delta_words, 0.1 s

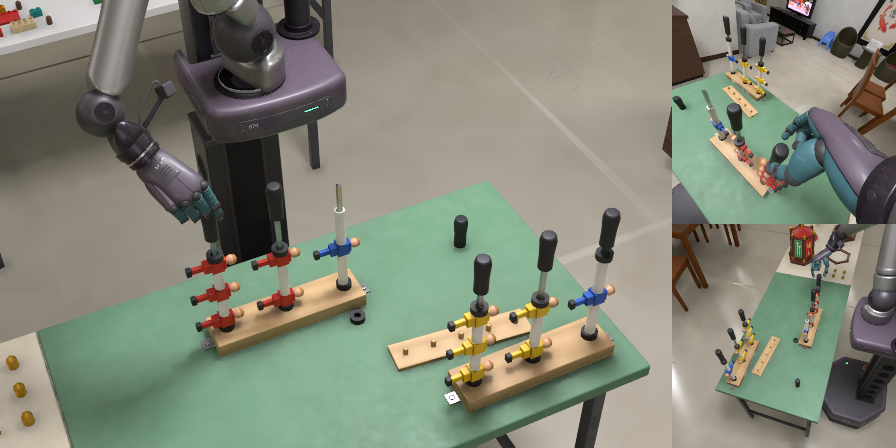R -261 1133 1276, 27 93 26, 70 0 -72, 26, tips 15 18 124, 15 75 126, 6 44 74, -10 40 66, -22 39 60. Base. Camera 1464, -3 68 73, 100 4 0

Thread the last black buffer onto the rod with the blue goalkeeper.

R right 0 tipaway 0t500500500i500500500m500500500r500500500l501501499 B500500500
